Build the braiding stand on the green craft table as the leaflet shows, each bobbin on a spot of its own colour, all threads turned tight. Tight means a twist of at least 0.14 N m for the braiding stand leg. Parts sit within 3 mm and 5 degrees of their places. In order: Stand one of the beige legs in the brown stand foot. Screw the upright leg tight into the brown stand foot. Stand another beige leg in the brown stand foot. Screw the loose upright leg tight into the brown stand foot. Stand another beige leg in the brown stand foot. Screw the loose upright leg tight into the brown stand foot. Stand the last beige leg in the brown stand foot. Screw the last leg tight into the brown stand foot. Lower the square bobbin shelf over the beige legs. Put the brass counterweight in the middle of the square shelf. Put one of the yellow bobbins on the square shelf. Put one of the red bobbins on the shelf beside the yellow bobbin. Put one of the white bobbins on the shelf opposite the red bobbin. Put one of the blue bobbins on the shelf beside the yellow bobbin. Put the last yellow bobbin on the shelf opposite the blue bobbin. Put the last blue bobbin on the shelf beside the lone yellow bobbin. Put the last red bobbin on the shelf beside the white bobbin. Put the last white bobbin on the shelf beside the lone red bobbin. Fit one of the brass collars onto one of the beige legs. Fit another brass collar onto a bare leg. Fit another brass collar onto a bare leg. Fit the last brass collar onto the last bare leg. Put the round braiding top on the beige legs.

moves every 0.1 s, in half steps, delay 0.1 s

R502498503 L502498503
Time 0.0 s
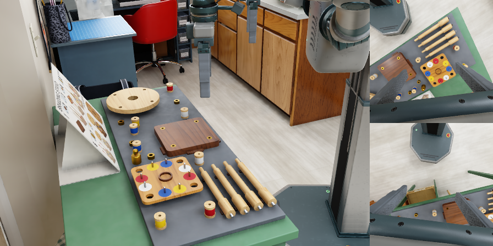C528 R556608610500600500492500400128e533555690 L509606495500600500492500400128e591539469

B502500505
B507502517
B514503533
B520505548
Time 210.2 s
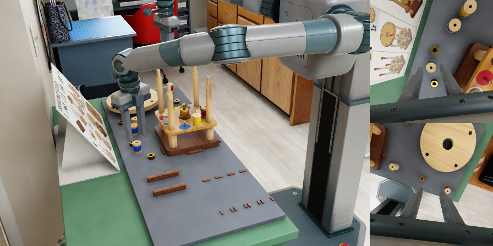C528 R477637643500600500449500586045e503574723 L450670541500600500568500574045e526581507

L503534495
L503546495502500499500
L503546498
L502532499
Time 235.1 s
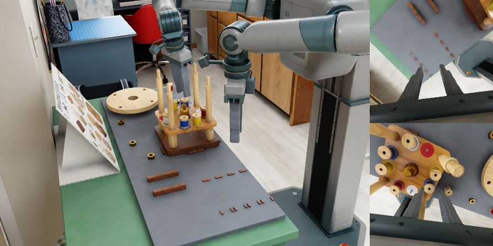C528 R492648578512599507446500584038e482575660 L528637480500600500522500598044e605558446

R476508638500488500500
R474530645502488499503
R474544645502488499500
R474548645502488499500
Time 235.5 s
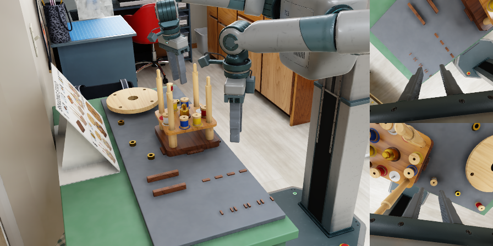C528 R489643596511599507442501581039e484574679 L528637481500600500522500598044e605558446

R475550647500488500500e536536630
R475550647500488500500e542534625
R475550647501488502500e549530624
R475550647501488502500e556528619
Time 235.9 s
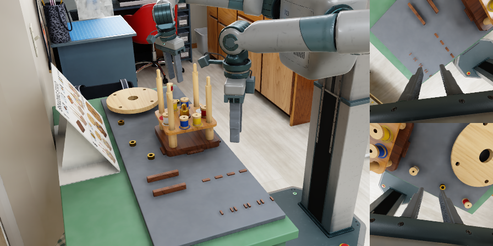C528 R484651621511599508436501577041e489579700 L528637480500600500522500598044e605558446

R474550645501488502500
R473550643500488500503
R474550642500486500500
R477552635500486500500
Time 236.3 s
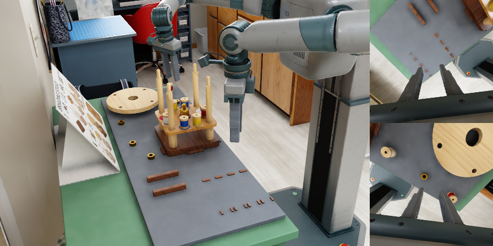C528 R480660644510599509431501572041e499584719 L528637481500600500522500598044e605558446

R481550612
R487546584
R494532551503498500500
R497518525
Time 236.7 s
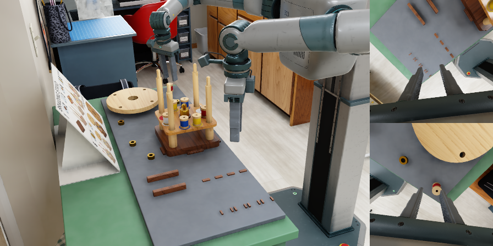C528 R476668662510599509427501568044e509589731 L528637481500600500522500598044e605558446

hold
hold
hold
hold
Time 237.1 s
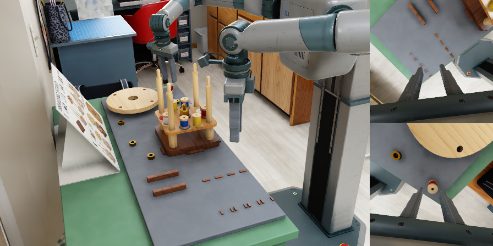C528 R476670666510599510427500568044e510590733 L528637481500600500522500598044e605558446

hold
hold
R503498498
hold
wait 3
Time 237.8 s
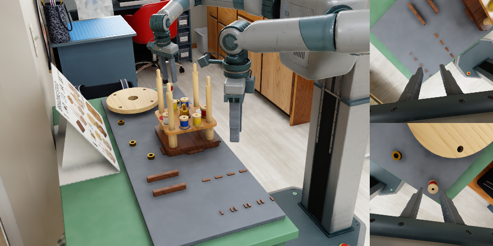C528 R476670665509599510427500568044e510590733 L528637481500600500522500598044e605558446

R497508500
R492518499e490500490
R492528499500498500500
R494532499
R498534501
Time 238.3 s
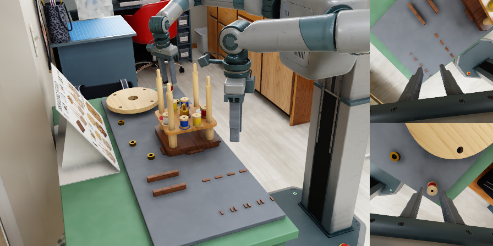C528 R475673665510599510427500568044e509590732 L528637481500600500522500598044e605558446

R501530502
R501522502
hold
hold
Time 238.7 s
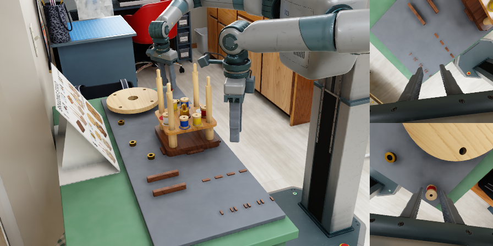C528 R474678665510599510426500567044e508592731 L528637481500600500522500598044e605558446

hold
R503498500500500500479
hold
hold
